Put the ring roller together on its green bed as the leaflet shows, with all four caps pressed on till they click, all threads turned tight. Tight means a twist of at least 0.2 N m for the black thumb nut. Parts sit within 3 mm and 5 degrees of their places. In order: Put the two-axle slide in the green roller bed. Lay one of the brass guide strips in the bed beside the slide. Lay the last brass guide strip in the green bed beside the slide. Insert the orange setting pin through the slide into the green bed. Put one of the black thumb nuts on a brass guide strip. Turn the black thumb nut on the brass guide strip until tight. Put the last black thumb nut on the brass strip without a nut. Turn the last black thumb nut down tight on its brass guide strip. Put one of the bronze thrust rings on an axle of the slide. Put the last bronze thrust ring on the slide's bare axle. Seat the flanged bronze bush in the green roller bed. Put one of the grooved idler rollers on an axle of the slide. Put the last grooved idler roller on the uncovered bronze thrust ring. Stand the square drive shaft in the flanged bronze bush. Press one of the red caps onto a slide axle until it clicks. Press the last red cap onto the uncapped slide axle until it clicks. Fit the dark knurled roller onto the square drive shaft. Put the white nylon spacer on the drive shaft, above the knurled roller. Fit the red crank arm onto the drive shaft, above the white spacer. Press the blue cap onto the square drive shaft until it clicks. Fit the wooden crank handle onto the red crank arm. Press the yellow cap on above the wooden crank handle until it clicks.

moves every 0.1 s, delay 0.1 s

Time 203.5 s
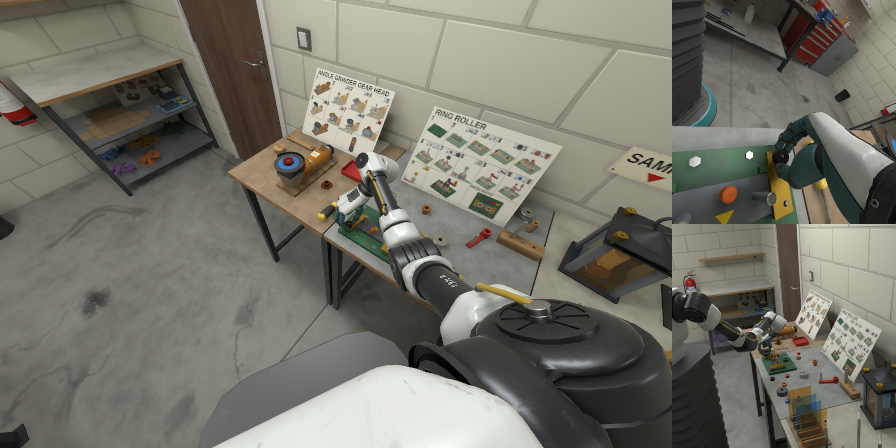C553 R513666372500600500403500477017t510530624i524560624m506564625r490541557l478541552e545616303 E478552

R498498499500512500500t511523492i498493498m499486494r499501499l500501499
R498498499500510500500
R498498499501510500500
R499498499501510500500t512524492r500502500
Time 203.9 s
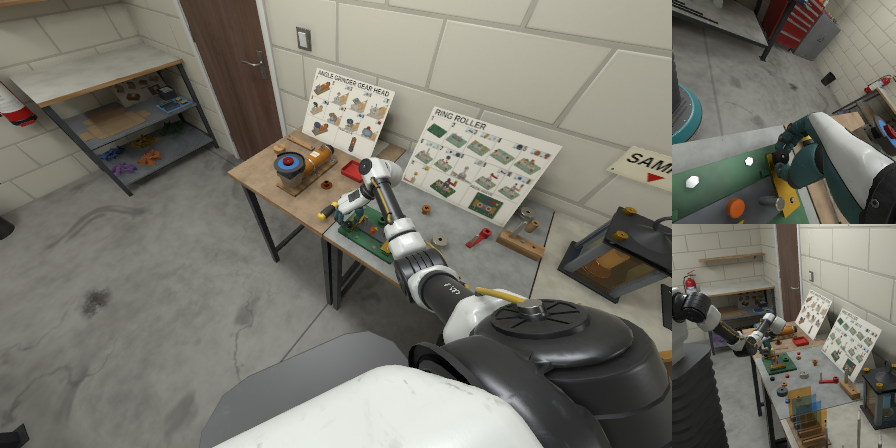C553 R513666372500600500400500491016t510530624i524559624m506564625r490542556l478542551e547618300 E478552

R499498499501511500500
R499498500500511500500t513524491
R499498500500511500500
R499498500500511500500t515524492
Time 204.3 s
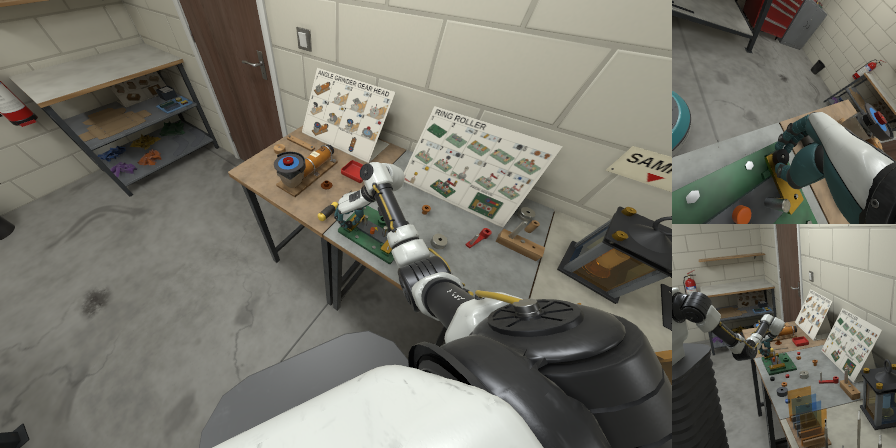C553 R513666373500600500400500505017t509530624i524559624m506564625r490543556l478542551e549621297 E478552

R499498499500498500500
hold
Rt504522492i498494498
Rt496516494i498494498m500485494
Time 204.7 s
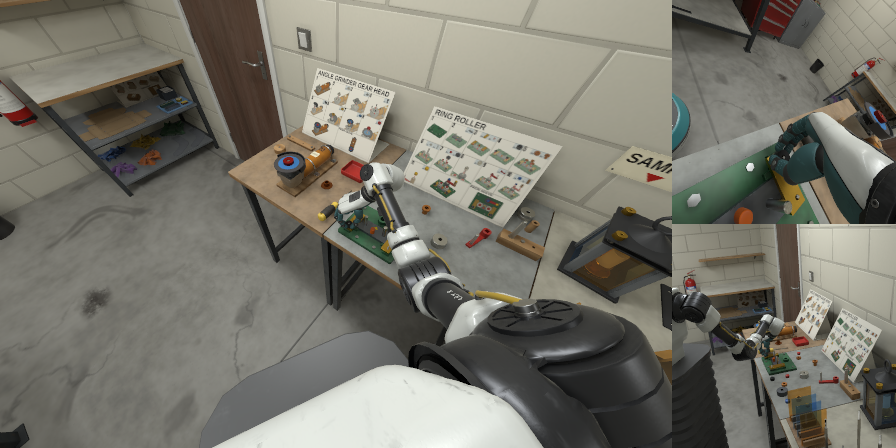C553 R513666372500600499400500503004t527541621i523557624m505562625r490543556l478542551e549621297 E478552

Rt491513495i499493498m500487495
R503498502501494499500t494505498m500490496
R505498503501477499500t493497501i500501500m500496498r500498502l501499502
R506497504502461499500t491485505i501509502m501504500r500499503l501499503
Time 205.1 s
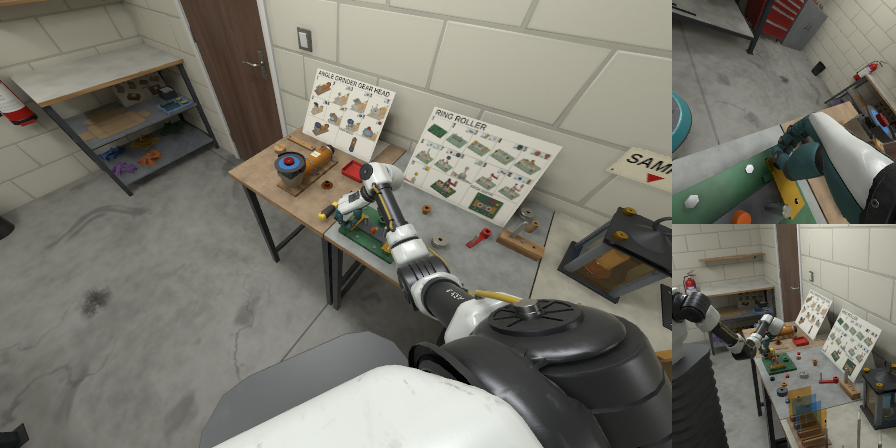C552 R513666373500600500401500484000t528549618i523557624m506560625r490542557l478541552e547619301 E478552

R505497504501455499500t490477507i501513502m501509501r500498505l501498507
R505497503501457499500t488472507i501511501m501509500
R503499504501466499500t486467507m500505500r500497504l500499504
R502501505500476499500t484467506i500502500r500498503
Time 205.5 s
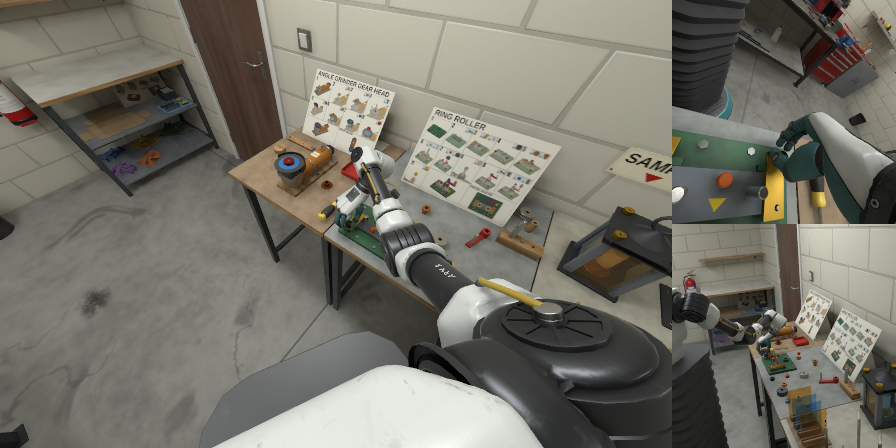C552 R514666374500600501420501440027t519527624i524569625m507569625r490540562l479539558e536605314 E478552

R499499501499487500500t492491500r500500502l500500502
Rt499505500m500499500r500501502
Rt502509500i500499500
hold
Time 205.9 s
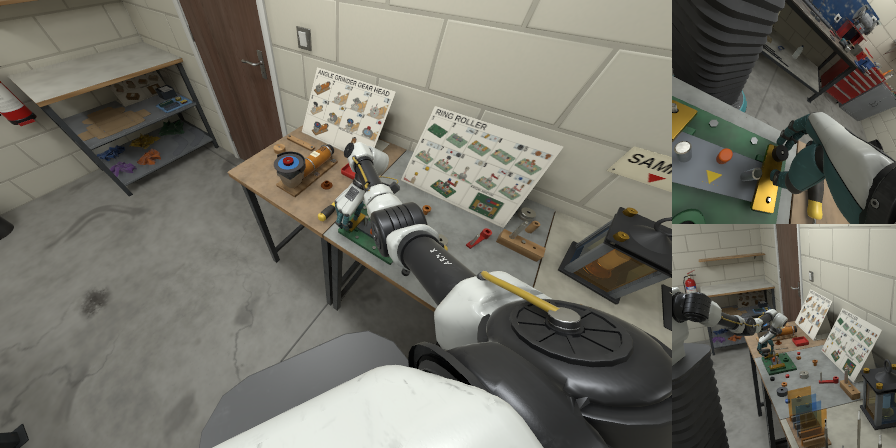C553 R514666373500600501427500431032t514522625i524569626m506569625r490540565l479539560e533600316 E478552

Rr500500501
hold
R499499499500503499500
R498499498500513500500
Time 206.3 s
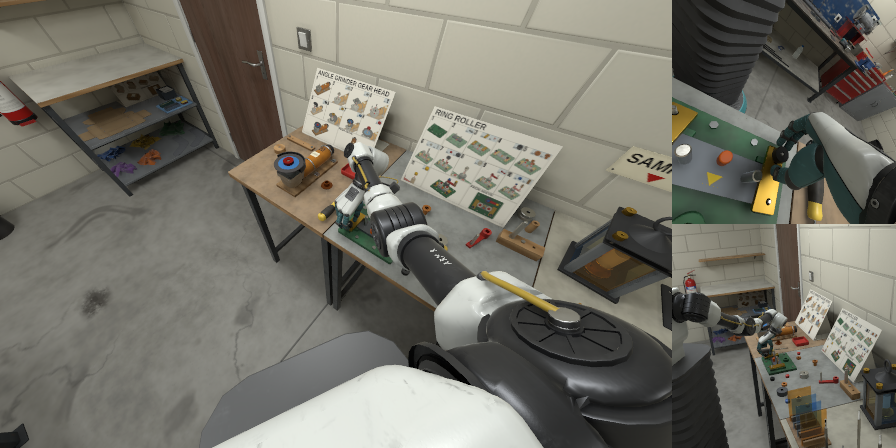C553 R514666374501600500425501434029t515524625i524569625m506569625r490540566l479539560e533600316 E478552

R497500497500520500500
R498499497500516500500
hold
hold
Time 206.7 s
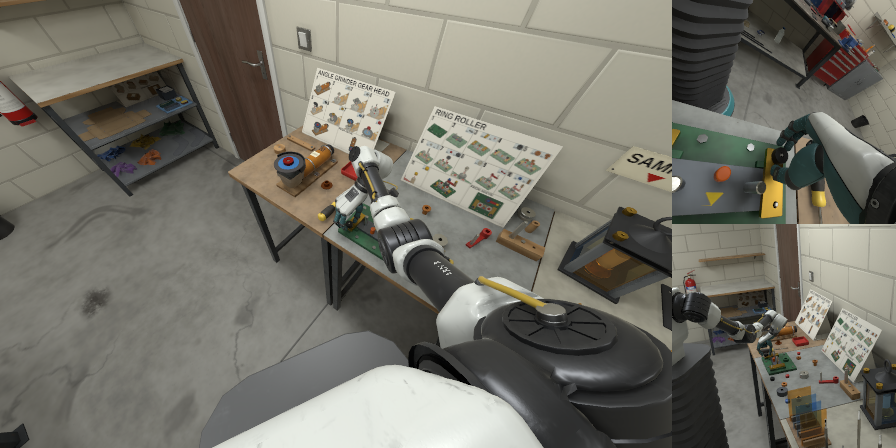C553 R513666373501600500415501448029t515524625i524569625m506569625r490540566l479539560e537607312 E478552

hold
hold
Rt500507499i500495500m500496500
hold
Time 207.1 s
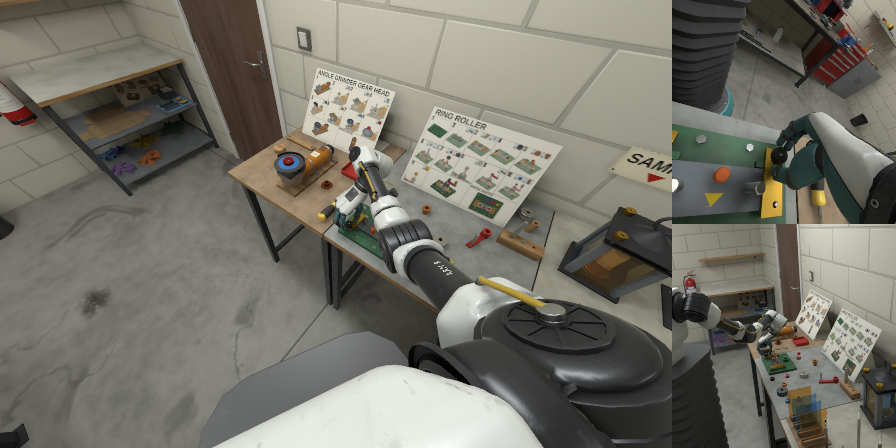C553 R513666373501600500415501448027t515526625i524567626m506568625r490540566l479539560e537607311 E478552

R500498498i500494500m500496500
Rt500499500i500499500m500495500
Rt501500500i500498499m499500500
Rt501511497i499493498m500496498r500501499l500500498
Rt502521494i498489497m500493497r500500497
Rm500493497l501500497
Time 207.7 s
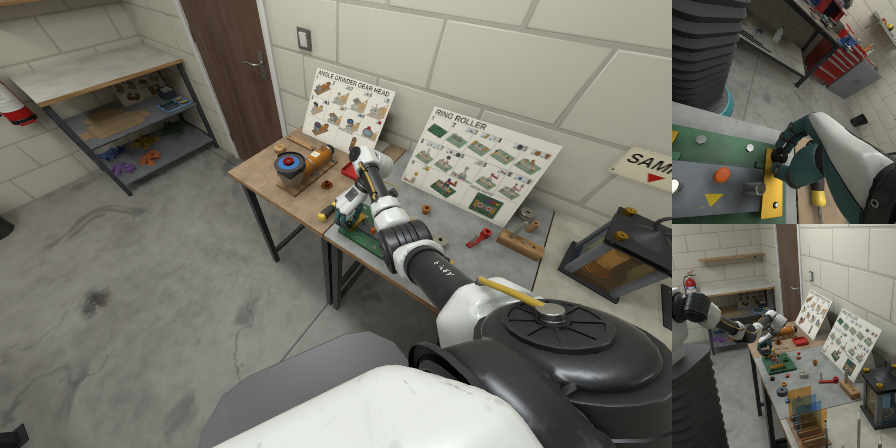C553 R513666373501600500415501448019t515530624i524564626m506563625r490540564l478539558e537607311 E478552

R500498498500501500500t502519494i498489497m499492497r500500497
R499498498500507500500t502519494r500500497l501501498
R499498498500514500500t502518494r500500497l501500498
R499498498500517501500r500500497l500500498
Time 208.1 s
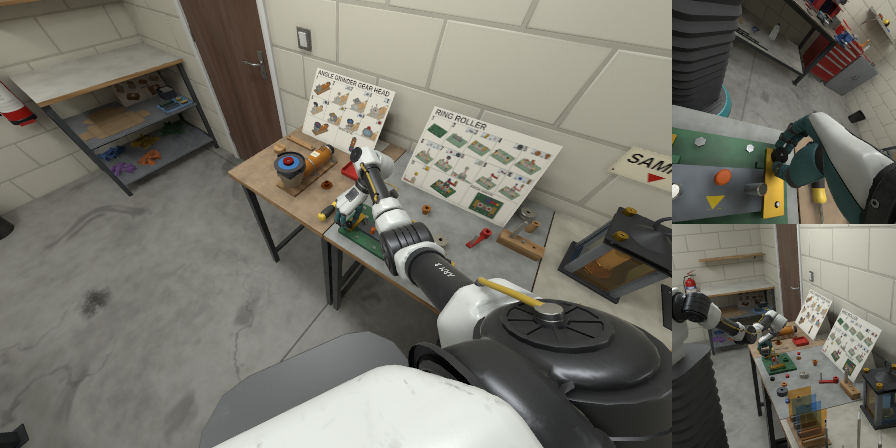C553 R513666373501600500410501456018t514530624i524563626m505563625r490540561l479540556e540610309 E478552

R499498498501517501500
R499498499501517500500t504519494r500501497l500500498
R499498499500516500500t506520494m500492497l500501498
R499498499500515500500t507523492i498489496m500490496l500501498
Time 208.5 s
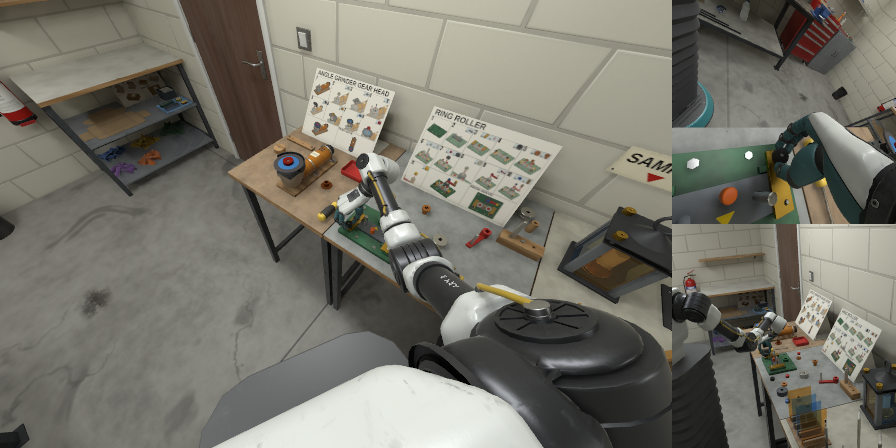C553 R513666373500600500403500478017t511530624i524562625m506563625r490541558l479540553e544615304 E478552

R499498500500514500500t509526490i498488495m500489495r500501499l500501498
R499498500501509500500
Rt511526490r499501499l500501499
Ri497489496r499501499
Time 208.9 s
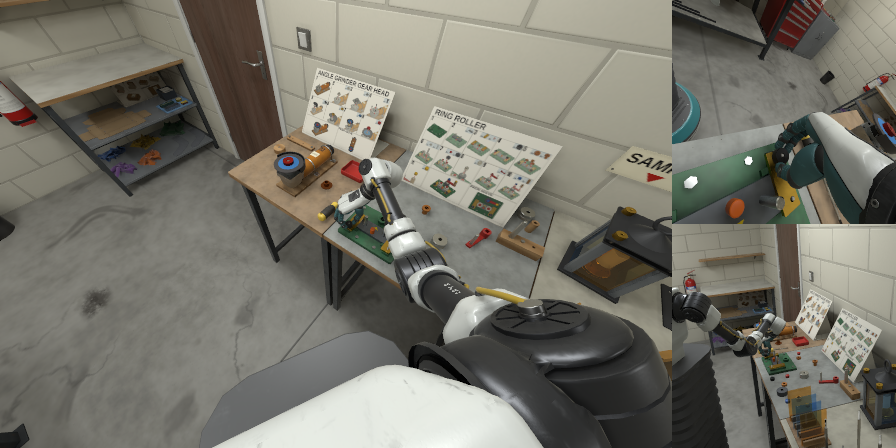C553 R513666373500600500400500490016t510531623i525561625m506563625r490542557l478541551e547618301 E478552

hold
hold
R499497500500503500500t513528489i497487495m499487494r500501499
R499497500500507500500t514530488i497486495m499486494
R499497500501509500500t514531487
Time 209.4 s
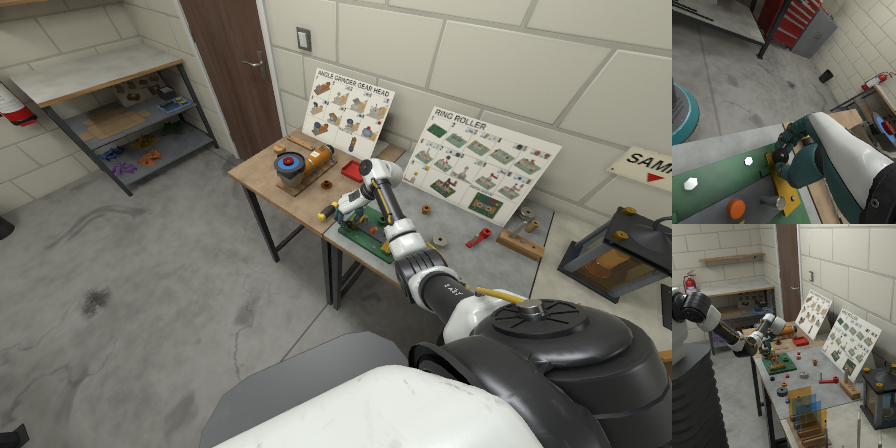C553 R513666373500600500400500494016t510531623i525561625m506563625r490543556l478542551e547619300 E478552

R499497500501510500500i496486495
R499498500501511500500
R499498500500512500500t515530487i496485494m500485493
R499498500500509500500
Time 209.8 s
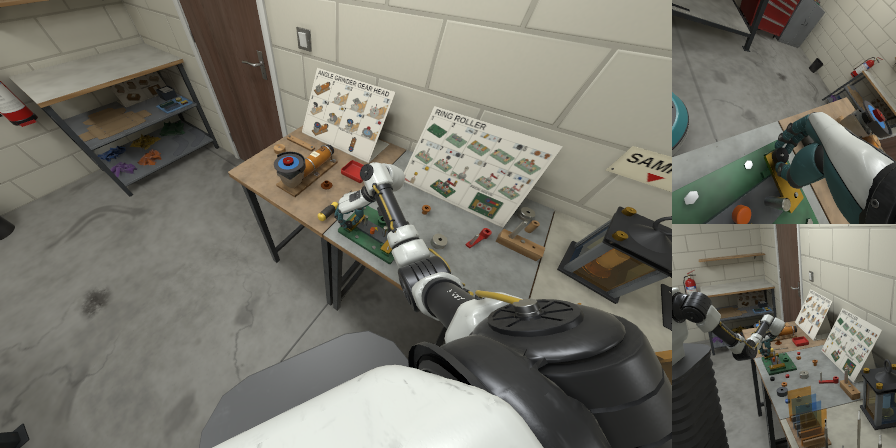C553 R513666373500600500400500508015t509532623i525561625m505563625r490543556l478542551e549621296 E478552

Rt517531487i496484494
hold
hold
R499497499t510516495i498491497m500493497
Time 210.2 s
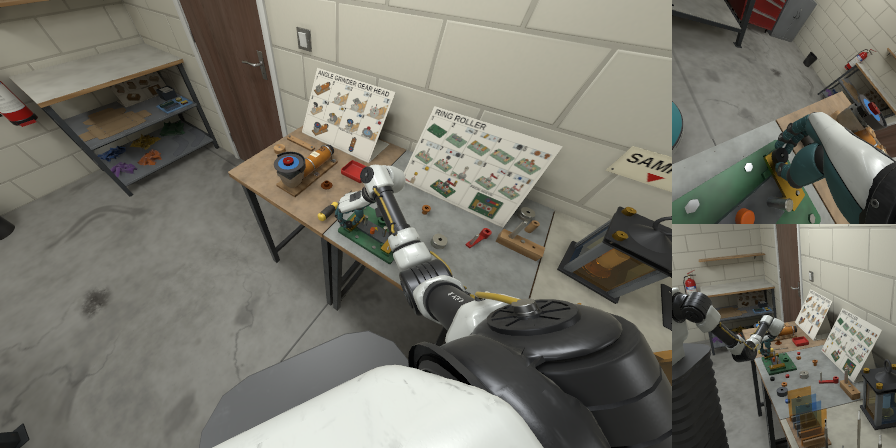C553 R513666374500600500401500511015t511531624i524562626m506561624r490543556l478542551e549621296 E478552

Rt498500500i501499500m500502501
R499496497t498498500i501501500m500504501
R499495497t499497499i500503499m500506500
R500490498t502490499i500510499m500512500r500499502l500499501
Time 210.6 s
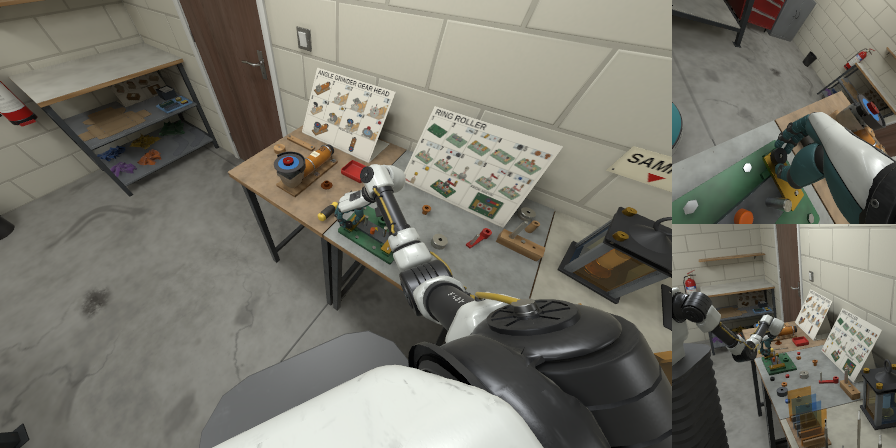C553 R513665373500600500401500511023t509527623i525565625m506566624r490543556l478542551e550621296 E478552

R502485497500499500500t505490500i499509500m500508500r500497503l501497503
R511477490501494500500t505494501r500498506l500499504
R522473479500488500500t503499501r500499504l500499503
R535477468500483500500t502501501l500501504
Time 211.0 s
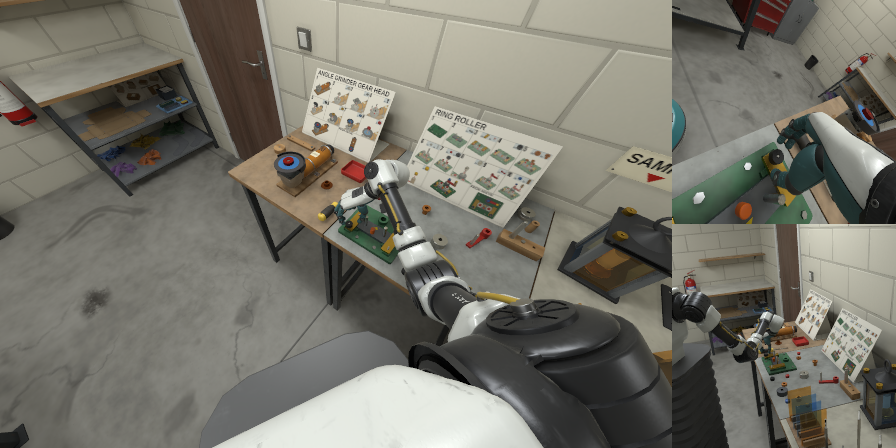C553 R517658370500600501400500504038t514519624i524573625m506573625r490540561l478540555e556621294 E478552

R544486460500480500500r500500502l501499504
R548497457500480499500r500500502l501499504
R548504456499481499500r500500502
R547510457499483500500r500500502
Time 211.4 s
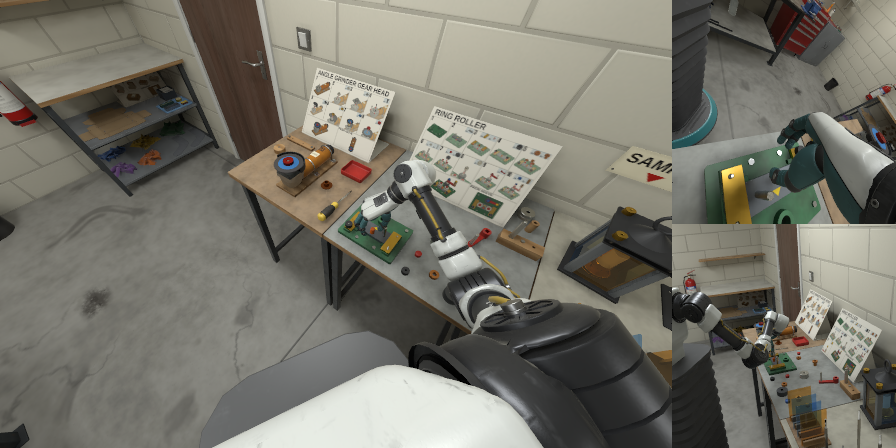C553 R535656354501600502403501478037t515520625i524573625m506573625r490540564l479539559e579617287 E478552

R546515458499484500500r500500502
R544523460499483500500r500500502
R538528463499483500500
R528526471499485500500
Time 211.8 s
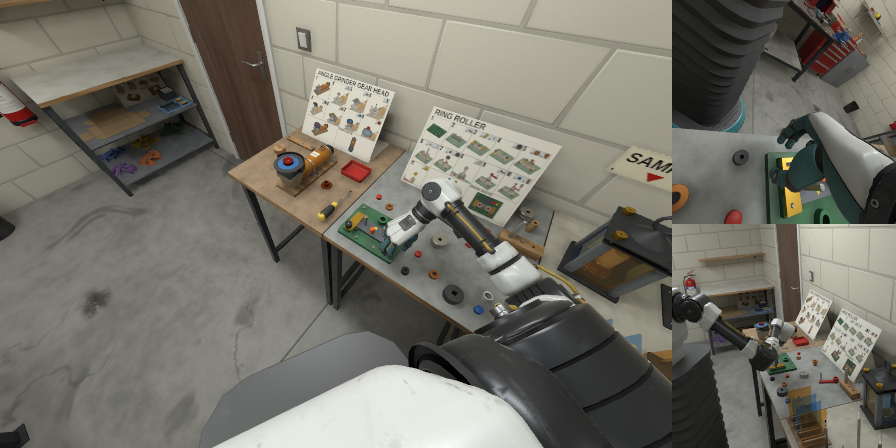C553 R553665338500600501410501456037t515520625i524573625m506573625r490540566l479539560e597608277 E478552

R517519481500489500500
R508510491500494499500
R502503497
hold
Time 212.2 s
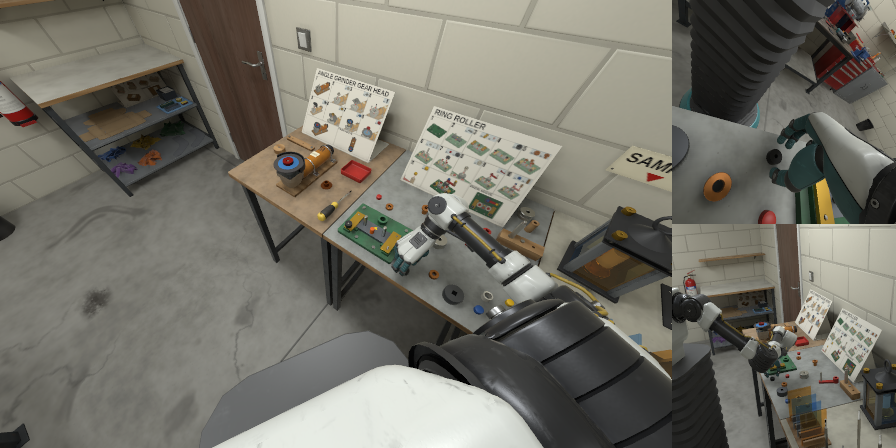C553 R558670333501600501415501447037t515520625i524573625m506573625r490540566l479539560e599608275 E478552

hold
hold
hold
R499499501
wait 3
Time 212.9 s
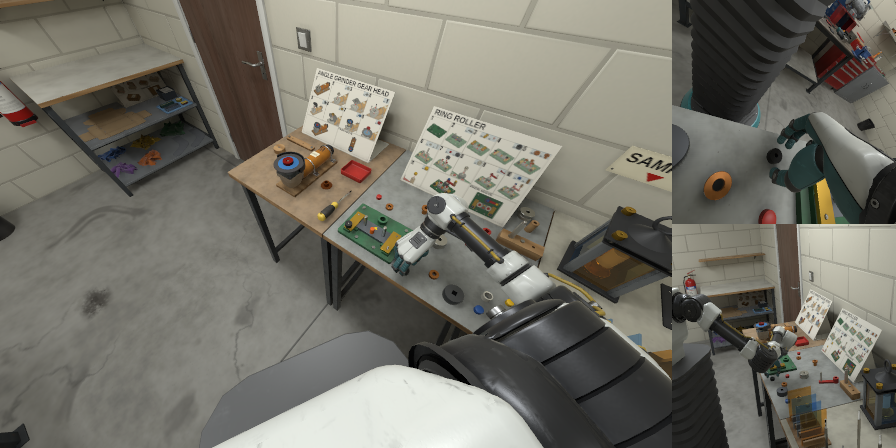C553 R558670334501600501415501447037t515520625i524573625m506573625r490540566l479539560e598609275 E478552

R498505499499499501500t500506500i500495500m501496501
R497510498
R497511498t500506500i500495500m500496500
R498507499t500505500i500495500m500494500
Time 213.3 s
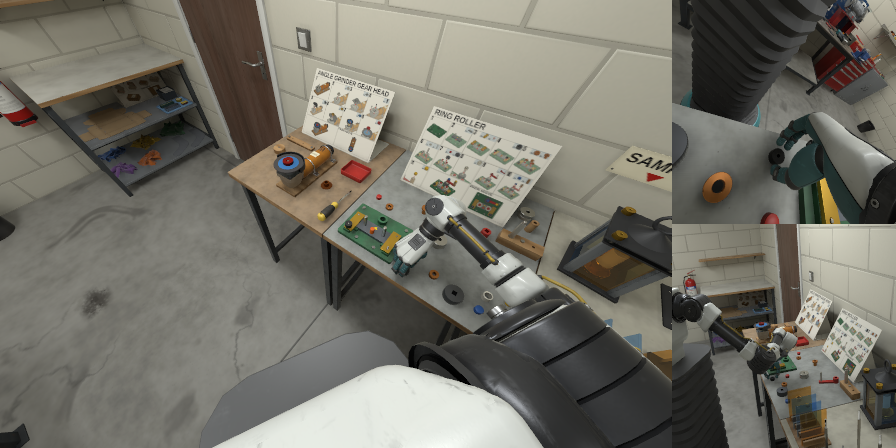C553 R557674333500600500416500446026t515527625i524567625m506569625r490540566l479539560e595611274 E478552

Rt500505500i500495500
R499500500t500505500i500495500m500495500
Rt500500499i499499500m500494500
Rt500503499i499498499m500499499
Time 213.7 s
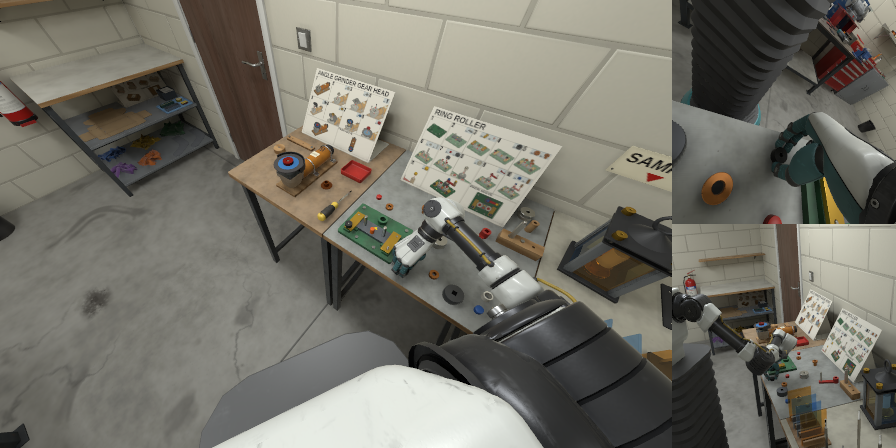C553 R557674333500600500416500446020t515529625i524564626m507564626r490540566l479539560e595612275 E478552

Rt501510497i499495498m500497498r500500499l500500499
Rt501516496i499493498m499496497r500500497l501500497
R499497499
R499494499m500495498r500500497l501501497
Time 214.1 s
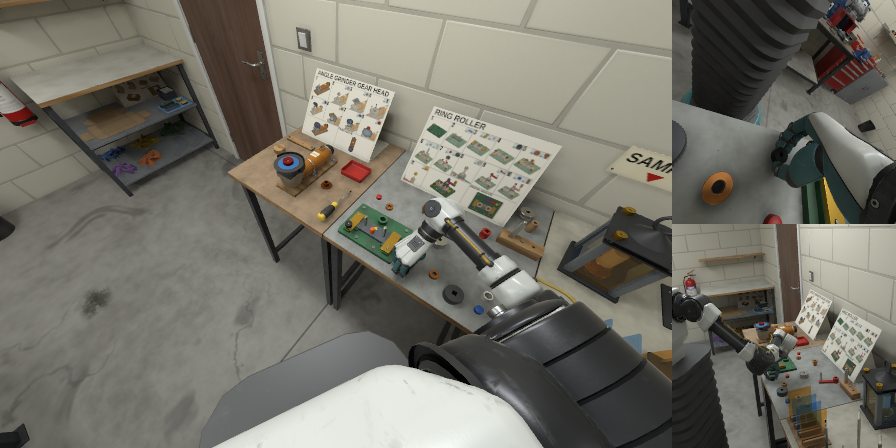C553 R557674333500600500416500446018t515531624i524564625m506564625r490540564l479539557e595612274 E478552

R499489500t501512497r500500497l501500497
R497483502r500500497l500500498
R489471511r500500497l500500498
R481462522500501500500
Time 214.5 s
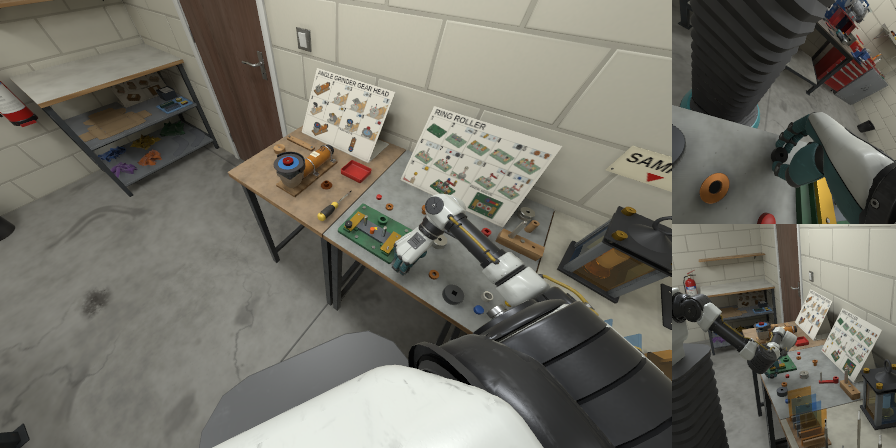C553 R555668335500600500416500446018t515530624i524564625m506564625r490540560l479539554e596610276 E478552

R474467532r500501497l500501498
R472480536
R476494529500500499500t502513496m500494498l500501498
R485502519r500501499
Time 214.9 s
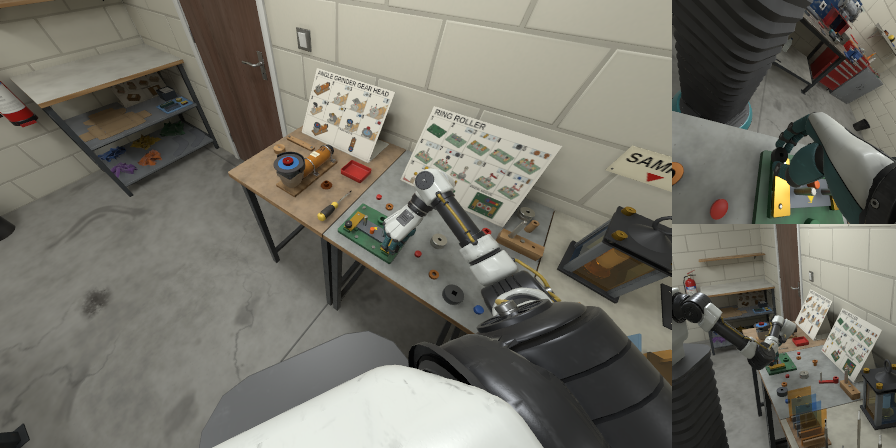C553 R546659348500600500415500447018t515530624i524564625m507564625r490541557l479540552e582615287 E478552

R493504508t502514496i499492498l500501499
Rt501514496r499501499
R500499499501499500500
R500498498
